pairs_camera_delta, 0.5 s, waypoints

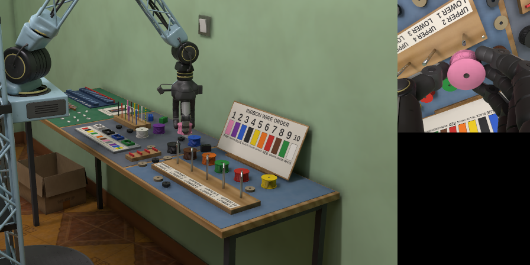R -52 -27 2198, -1 95 31, -10 -31 95, 48, tips 0 -33 176, 30 25 176, 0 38 179, -30 25 176. Base. Camera 821, 1 -95 -31

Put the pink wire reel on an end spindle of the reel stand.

position x=-27 y=+24 z=+1 rotation rx=+1.4 ry=+0.7 rz=-1.1 grip=-15 thumb thumb_x=+0 thumb_y=+11 thumb_z=-3 index index_x=+0 index_y=+0 index_z=+0 middle middle_x=+0 middle_y=-18 middle_z=-4 ring ring_x=+0 ring_y=-1 ring_z=+0 | base forward=+0 left=+0 turn_left=+0.0
